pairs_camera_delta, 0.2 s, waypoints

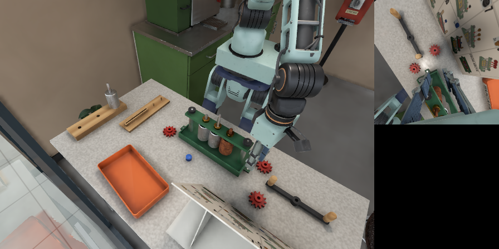R 206 104 594, -3 68 74, -77 46 -45, 39. Base. Camera 671, 2 -67 -75

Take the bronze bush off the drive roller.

position x=-22 y=-48 z=+3 rotation rx=+0.4 ry=-1.1 rz=-1.7
